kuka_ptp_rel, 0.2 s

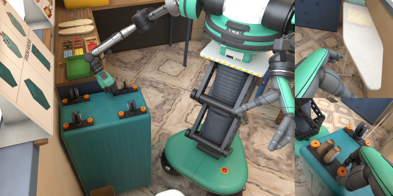R joints 6 56 -8 55 97 -89 -104, 289 -502 731, -24 5 -97, 26 97 -1, 9, tips 16 30 124, 15 64 125, 7 44 68, -10 40 61, -21 40 54. L joints 70 65 -57 135 -136 97 -34, 484 211 1109, 59 -40 -70, -36 -91 21, 96, tips 15 12 123, 21 -106 124, 4 -106 125, -13 -107 122, -28 -104 102. Torso joints 299. Base. Camera 944 231 1568, -58 -45 -68, -60 80 -2

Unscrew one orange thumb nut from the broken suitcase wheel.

R: PTP_REL {A1 10.75, A2 -2.22, A3 -10.56, A4 -2.99, A5 -10.36, A6 -8.90, A7 -16.74}
R: GRIP(0.0)
R: SET_thumb({thumb_x -0.2, thumb_y 0.0, thumb_z 0.0})
R: SET_index({index_x -0.3, index_y 1.1, index_z -0.1})
R: SET_middle({middle_x 0.0, middle_y 0.0, middle_z -0.9})
R: SET_ring({ring_x 0.0, ring_y 0.0, ring_z -1.0})
R: SET_little({little_x -0.5, little_y -0.2, little_z -1.4})
